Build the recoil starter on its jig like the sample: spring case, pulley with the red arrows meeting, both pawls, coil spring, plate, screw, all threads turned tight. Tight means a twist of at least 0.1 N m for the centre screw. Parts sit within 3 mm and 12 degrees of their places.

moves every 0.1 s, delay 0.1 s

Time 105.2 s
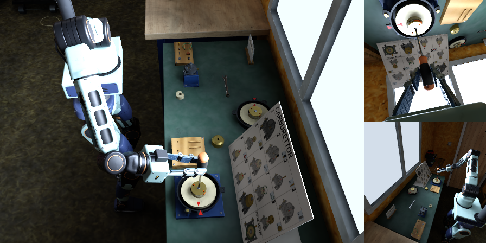C551 R505734391587547515482501598032e423641438

R498503503502518502500
R498503504502518501500
R499504504502518501500
R499504504503518501500
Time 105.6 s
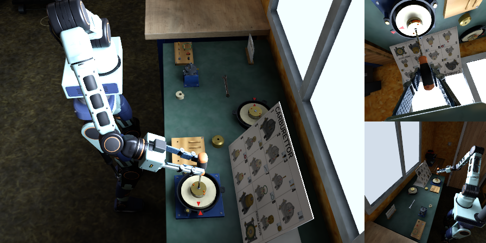C551 R505734392588546492508502600032e420633445

R500504504503518501500
R500504504503519501500
R500504505503518501500
R500505505504516501500
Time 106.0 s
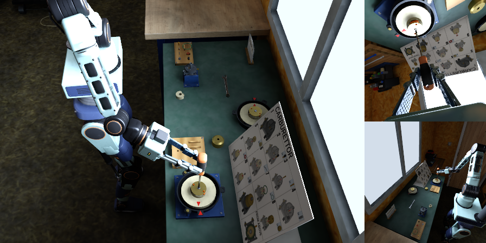C551 R505734392584546472531502595032e421627452

R500505504504513501500
R500505503504508501500
hold
R500505502503503500500
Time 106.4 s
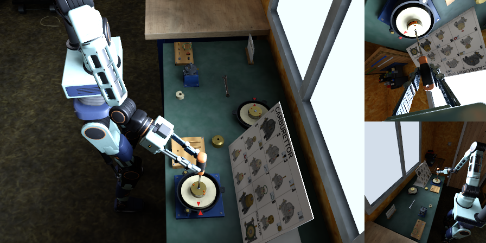C551 R505734393580547464541501591032e423625455

hold
hold
R501497500503498500500
R502488501503495501500
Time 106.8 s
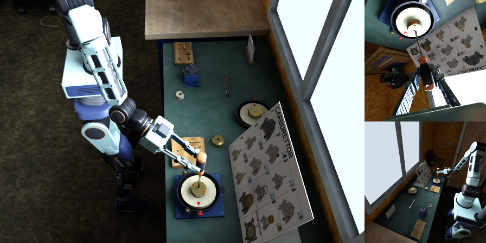C551 R505734393581548465540500592032e423625455

R511476504503494506500
R518471508504494513500
R523479510504492516500e513486525
R524490510504489516500e526494516
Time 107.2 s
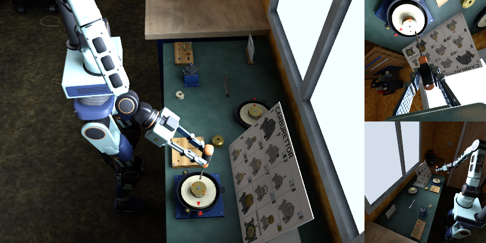C551 R513724397574564479528500596032e424619465

R525498513504486517500e535500510
R527502520503483519500e538505507
R528506528502480521500
R526510533501479521500
